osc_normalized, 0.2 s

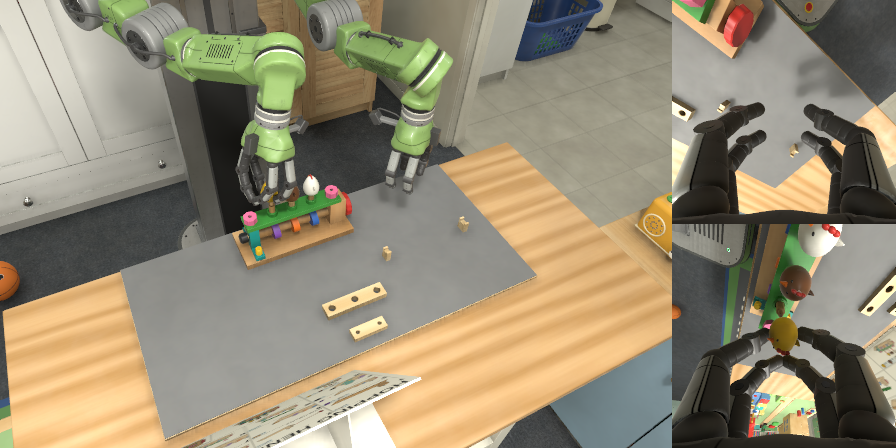R 458 -66 173, 11 -24 -96, 91 41 0, 26, tips 18 -21 147, 18 21 147, -18 4 146, -18 -8 146. L 489 232 129, 0 0 -100, -61 79 0, 43, tips 18 29 147, 18 -30 147, -18 -29 147, -18 30 147. Base. Camera 1131 -249 869, -59 30 -75, 43 90 2

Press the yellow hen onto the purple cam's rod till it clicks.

[-0.020, 0.017, -0.003, 0.000, 0.002, 0.028, 0.82, 0.000, 0.000, 0.000, 0.000, 0.000, 0.000, 0.000, 0.000, 0.000, 0.000, 0.000, 0.000, 0.000, 0.000, 0.000, 0.000, 0.000, 0.000, 0.32, 0.000, 0.000, 0.000, 0.000, 0.000, 0.000, 0.000, 0.000, 0.000, 0.000, 0.000, 0.000, 0.000, 0.000, 0.000]
